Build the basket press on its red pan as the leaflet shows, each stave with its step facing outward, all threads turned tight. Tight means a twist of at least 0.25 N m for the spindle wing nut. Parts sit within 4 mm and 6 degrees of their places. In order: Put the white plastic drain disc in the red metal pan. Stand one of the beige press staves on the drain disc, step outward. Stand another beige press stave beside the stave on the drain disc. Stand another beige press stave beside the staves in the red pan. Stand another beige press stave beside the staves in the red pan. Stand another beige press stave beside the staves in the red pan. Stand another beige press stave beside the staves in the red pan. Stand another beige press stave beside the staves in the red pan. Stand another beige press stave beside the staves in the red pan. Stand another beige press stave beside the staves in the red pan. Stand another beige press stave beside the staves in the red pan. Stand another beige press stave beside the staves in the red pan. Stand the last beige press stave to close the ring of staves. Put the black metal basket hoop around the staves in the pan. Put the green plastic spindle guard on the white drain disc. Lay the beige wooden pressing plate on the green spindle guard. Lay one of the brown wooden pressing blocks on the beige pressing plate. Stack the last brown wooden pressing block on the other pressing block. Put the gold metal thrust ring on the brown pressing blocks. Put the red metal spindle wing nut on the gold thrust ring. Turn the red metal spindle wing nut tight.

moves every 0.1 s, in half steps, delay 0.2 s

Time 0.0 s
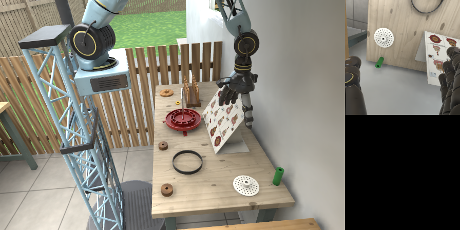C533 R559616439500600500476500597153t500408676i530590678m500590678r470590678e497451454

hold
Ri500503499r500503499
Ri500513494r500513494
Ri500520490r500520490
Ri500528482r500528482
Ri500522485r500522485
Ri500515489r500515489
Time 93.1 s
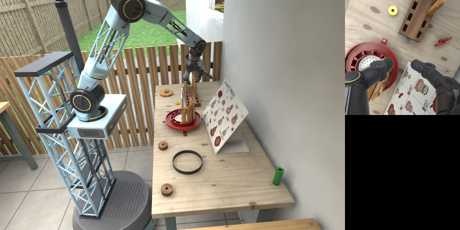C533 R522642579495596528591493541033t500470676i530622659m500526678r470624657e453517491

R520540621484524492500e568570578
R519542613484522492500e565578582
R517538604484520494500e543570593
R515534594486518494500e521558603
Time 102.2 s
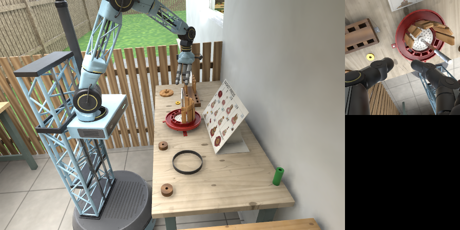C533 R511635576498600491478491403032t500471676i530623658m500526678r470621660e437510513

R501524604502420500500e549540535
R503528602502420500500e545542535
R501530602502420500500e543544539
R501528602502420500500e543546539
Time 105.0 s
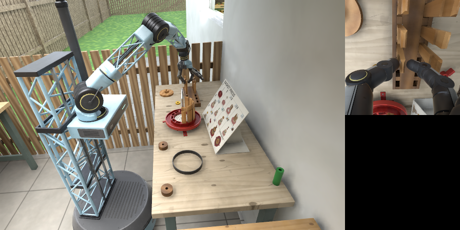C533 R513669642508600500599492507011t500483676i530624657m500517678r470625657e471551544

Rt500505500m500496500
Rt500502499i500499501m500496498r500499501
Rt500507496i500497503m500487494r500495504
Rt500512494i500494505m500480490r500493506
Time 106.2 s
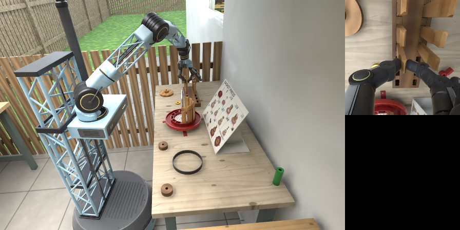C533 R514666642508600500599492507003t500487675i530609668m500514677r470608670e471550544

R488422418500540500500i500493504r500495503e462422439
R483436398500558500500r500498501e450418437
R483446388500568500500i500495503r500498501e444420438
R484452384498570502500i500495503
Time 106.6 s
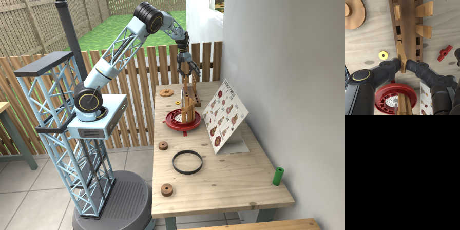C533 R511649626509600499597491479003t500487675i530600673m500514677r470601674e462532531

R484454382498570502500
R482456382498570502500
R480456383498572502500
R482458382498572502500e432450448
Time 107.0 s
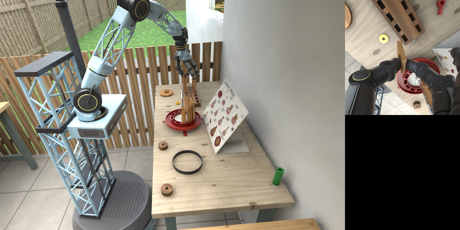C533 R508640604507600496578492438003t500487675i530595676m500514677r470600675e451520521

R484458382498570502500
R485460386498566502500
R485466406498556502500
R490474428498544502500
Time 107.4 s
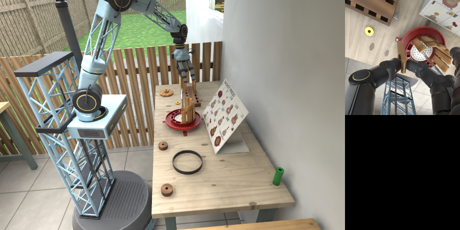C533 R504631579504600493537492407003t500487675i530595676m500514677r470600675e435508510

R495484454498528502500
R497490472498516502500
R498496486498508500500
hold
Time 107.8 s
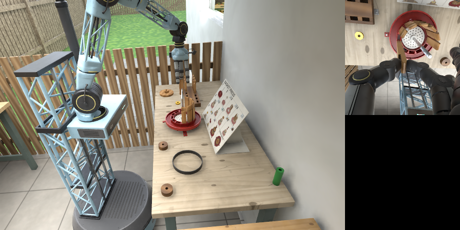C533 R502626566501600493509493401003t500487675i530595676m500514677r470600675e425503505

hold
hold
R500518504
R498540506498500502500
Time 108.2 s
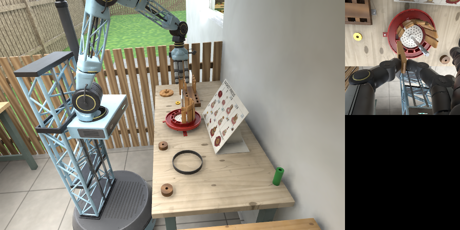C533 R502626565501600492507492401003t500487675i530595676m500514677r470600675e424503504

R498570506
R500590502498500500500
R498598500e552526514
R498594500e552526512
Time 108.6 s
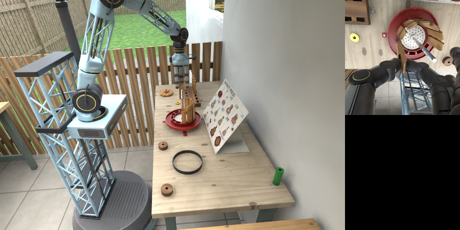C533 R502637566500600491507491401003t500487675i530595676m500514677r470600675e429505506

R498578498
R500558500
R498542500
R500532500
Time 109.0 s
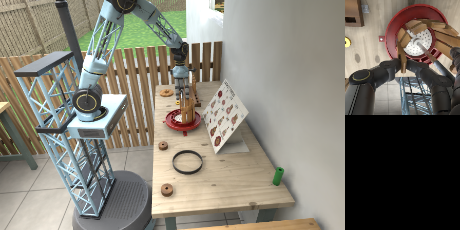C533 R502656565500600490507490401003t500487675i530595676m500514677r470600675e440511510

R500528500
R500528500
R498518498
hold
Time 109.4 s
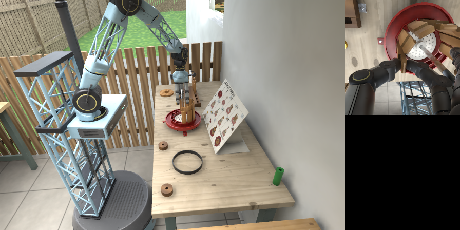C533 R502663566500600490507490401003t500487675i530595676m500514677r470600675e444513512

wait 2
R500502500t500509496m500485494r500499500
R500504500t500503499m500495498
Rt500499500m500501500r500501500
Rr500501500
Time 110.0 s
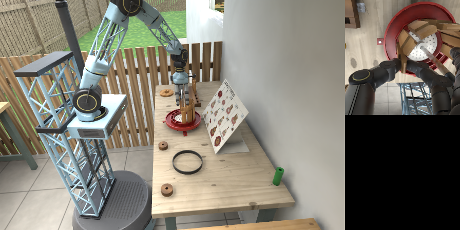C533 R501665566500600490507490401003t500488675i530595676m500514677r470599675e445514513

Rt500499500
R500494500t500499500m500500499
R500470500t500497500m500502500
R500442500t500490500i500510495m500507500r500508495
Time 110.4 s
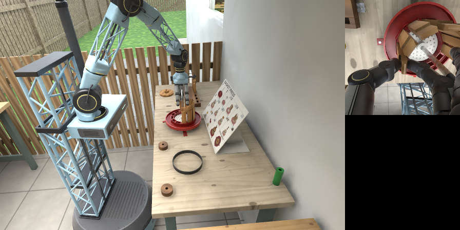C533 R501665566500600490507490401007t500486675i530595676m500516677r470600675e446514513

R500408498t500486500i500517491m500512501r500513492
R502382502i500520488m500509501r500514491e441464468
R506374516500494500500i500516489r500514490
R513388534500486500500i500513490m500501500r500511491
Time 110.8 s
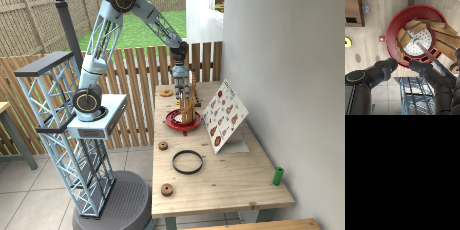C533 R502650566501600491507490401024t500477675i530606671m500524678r470609670e439510510

R528438573500466502500i500510492r500510492
R541490607500446502500r500507494
R550528623500434502500
R544540625500428500500e592564551
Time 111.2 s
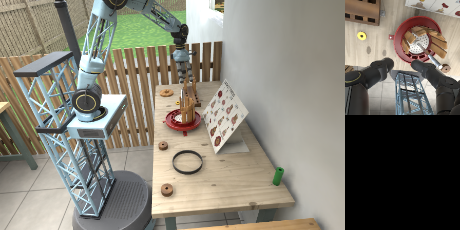C533 R505631576502600491525491404032t500472675i530622659m500527678r470622659e432506508

R542548621502428500500i500501499r500502498
R546554617502428500500
R544558619502428500500
R544556619504428498500
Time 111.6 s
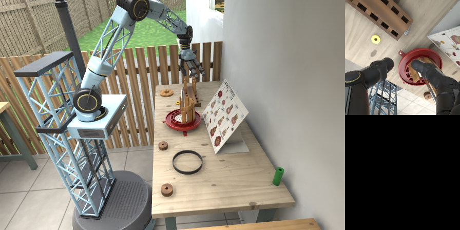C533 R515640602505600493570491429032t500471675i530624657m500527678r470622659e451520519

R541556615504430498500e568592558
R541554609502434498500e562596558
R537548597502442498500
R528540581504452500500
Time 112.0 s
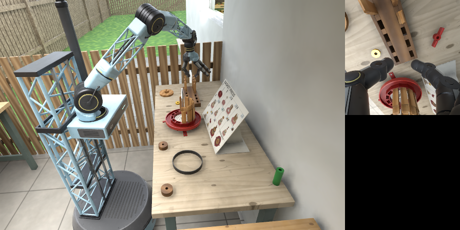C533 R525651627507600497596492474032t500471675i530624657m500527678r470623659e467538533

R520528553504466498500
R513518532502480498500
R504506516502490498500
hold
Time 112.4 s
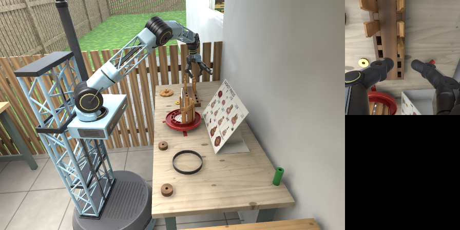C533 R531658642508600500600492505032t500471675i530624657m500527678r470623659e475555543

hold
hold
R500512500m500499500r500502498
R500524500t500504500m500496500
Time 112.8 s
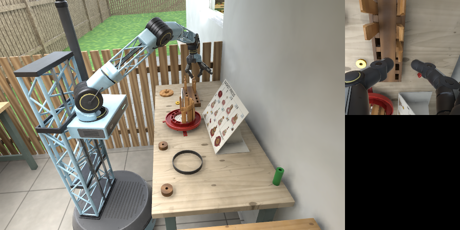C533 R531659643508600500599492507032t500471675i530624657m500527678r470623659e475556545

R500538500
R500544500m500496500
R500538498t500504500m500495500
R500524498
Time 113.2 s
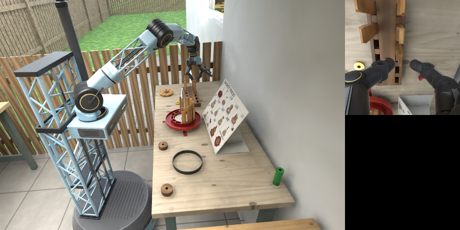C533 R531666643508600500599492507025t500475675i530624657m500523678r470622660e476559546

Rt500504500m500496500
Rm500495500
Rt500503500
Rt500503501m500495500
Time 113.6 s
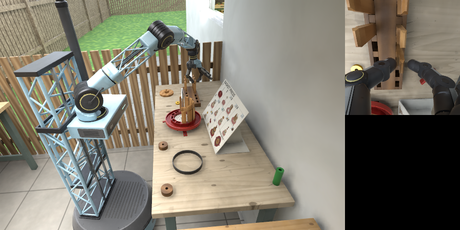C533 R531669643508600501599492507017t500478675i530624657m500518678r470622660e477560546

R500500500t500503501m500495500
Rt500504500m500495500
Rt500505500m500495500
Rt500505500m500495500
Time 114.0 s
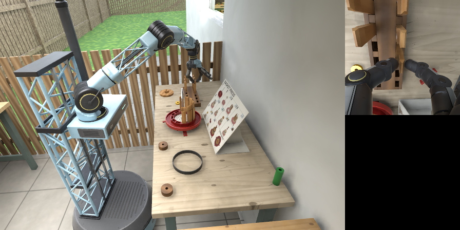C533 R531669643508600501599492507010t500481676i530624657m500513678r470622660e477560546

Rt500503499m500495498
Rt500507497i500494505m500487494r500499500
Rt500512494i500493506m500480489r500495504
Rt500513494i500493506m500479489r500492506
R500494498t500514494i500492506m500478490r500494505
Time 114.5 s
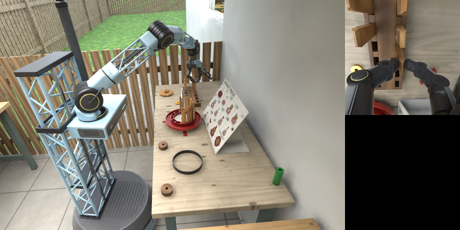C533 R531669643508600501599492507004t500483676i530622659m500511678r470620661e477560546

R500476498i500492506m500479490r500496503
R498452496i500492506r500498501e496482488
R489428478500504500500i500492505r500498501e489458470
R479416455500510500500i500492505r500498501
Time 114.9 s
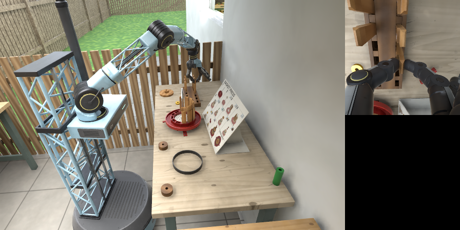C533 R531668643508600500599492507003t500484675i530614666m500510678r470611669e476559546

R468418427500522500500i500492505r500495503
R457432407500532502500i500492504r500495503
R453444397500538502500e452410425
R453448395498540502500i500496502r500496502e446416428
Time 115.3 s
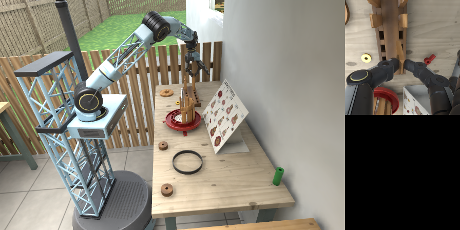C533 R526650632509600500599491496003t500484675i530604672m500510678r470606671e468540532

R451450393498542502500i500496502e438420432
R451452393498542502500
R451454393498540502500r500497501
R451454393500540504500
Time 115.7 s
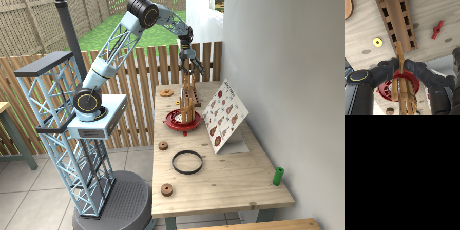C533 R517640612509600498595491470003t500484675i530598675m500510678r470602673e459526521

R451456391500542504500i500498500r500497501
R451456391498542502500r500496502
R451462393498540502500e409450455
R453468397498538502500e411458459
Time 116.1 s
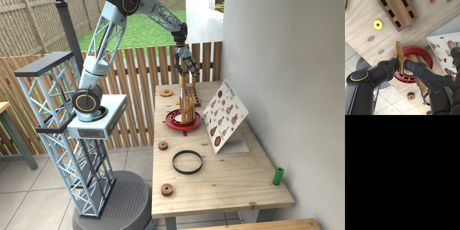C533 R506631589507600496582492443003t500484675i530595676m500510678r470599675e440510508

R461482409498532502500
R468496431498526502500
R481508461498516502500
R491512480498510502500
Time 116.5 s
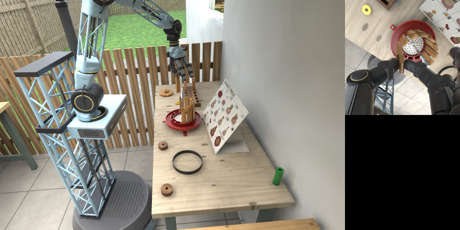C533 R495624566506600494561492421003t500484675i530594676m500510678r470595676e417500499

R498510492
hold
hold
hold
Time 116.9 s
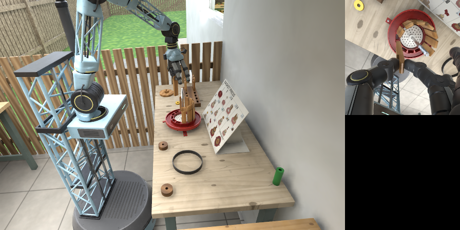C533 R493626562505600493556492417003t500484675i530594676m500510678r470595676e416500499

R500518500
R500542500
R500570500
R500588500
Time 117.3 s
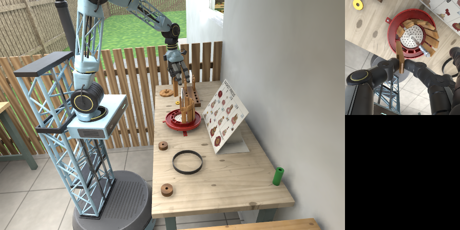C533 R493629562505600493556492418003t500484675i530594676m500510678r470595676e417500499

R498598500
R500594500500500500500
R498578500e552524512
R498556500e538518509
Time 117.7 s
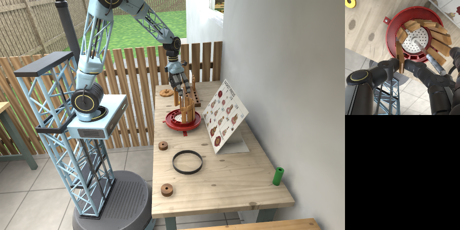C533 R493651562504600493556492418003t500484675i530594676m500510678r470595676e432506503

R498540498e526514507
R498532500
R500530500
R500528500
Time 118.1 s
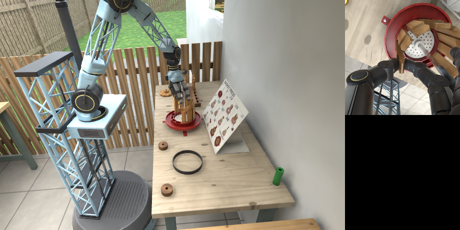C533 R493660562504600493556492417003t500484675i530594676m500510678r470595676e438509504

R500518500
hold
hold
hold
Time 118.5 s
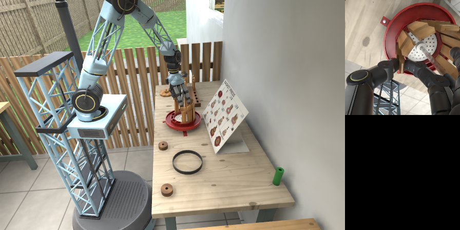C533 R493664562504600493556492417003t500484675i530594676m500510678r470595676e441511506

Rt500510496m500484493r500499500
R500504498t500503499m500494498r500499500
Rt500499500m500501500r500501500
Rr500501500
R498502500t500499500
R498494500t500499500m500500499
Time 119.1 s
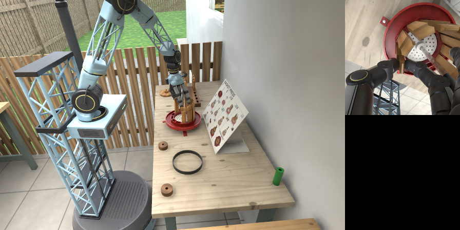C533 R493665562504600493556492417006t500483675i530594676m500512678r470595676e441511506

R500472500t500497500i500502499m500503500r500502499
R500444500t500492500i500511495m500509500r500511494
R500410500t500489500i500516491m500513500r500517490
R502386500t500490500i500521488r500516490
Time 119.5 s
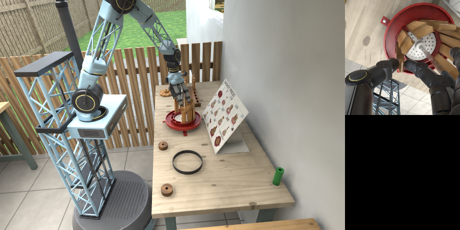C533 R493659562504600493556492418012t500480676i530597675m500515678r470598675e437508504

R504376512500498500500t500494500i500519487m500507500r500516489
R507386530500494500500t500498500i500514490r500514490e452480487
R514430570500482502500i500508493
R525478607498470502500i500505496r500506495
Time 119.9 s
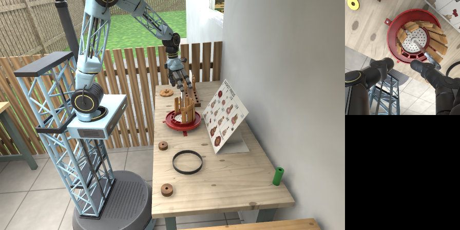C533 R494637564505600493557491418031t500471676i530618663m500526678r470616664e425503501

R530514627498462502500
R526530629500460502500
R524540623502460500500r500501499e592558557
R526546623502458500500e586564561
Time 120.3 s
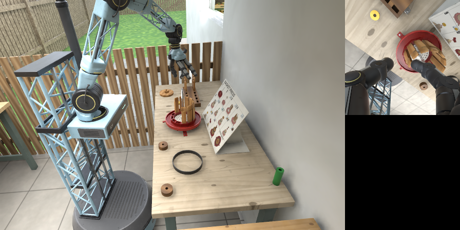C533 R499634589506600494576492436032t500471676i530625657m500526678r470624658e438510509

R526550623502458498500e578568568
R524550623502458498500e570572572
R524548621502458498500e562578574
R526550621504458500500e556582576
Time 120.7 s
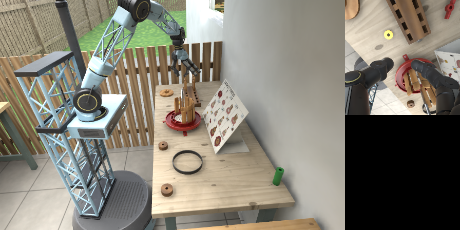C533 R504642612507600495591492459032t500471676i530625657m500526678r470625657e452521520

R526550621504460500500e548586579
R526546617502460498500e540588581
R519542601502466498500e528578571
R514534580502474498500e518562555
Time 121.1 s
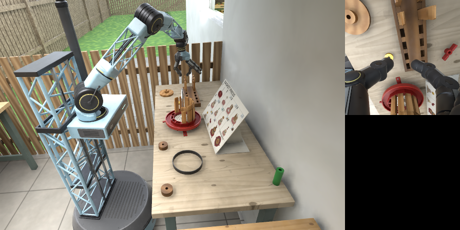C533 R509652638507600498599493488032t500471676i530625657m500526678r470625657e465539537

R512522552504482498500
R507512532502488498500
R504504514
R500502504
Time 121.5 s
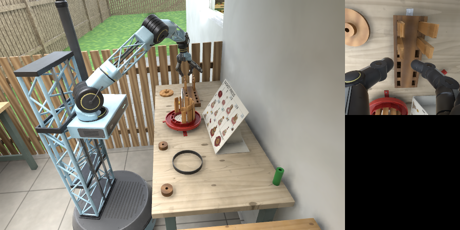C533 R513659654507600500600493507032t500471676i530625657m500526678r470625657e470554551

hold
hold
R500510500t500502500m500499500
R500524500t500505500m500495500
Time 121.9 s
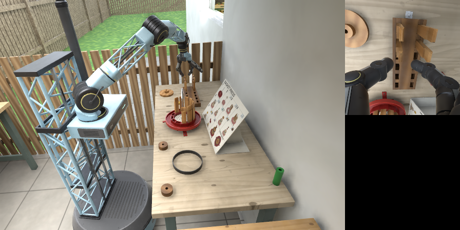C533 R513659654508600500599492507032t500471676i530625657m500526678r470625657e470554551

R500538500502500500500
R500544498t500505500
R500536498t500505500m500495500
R500524500t500505500
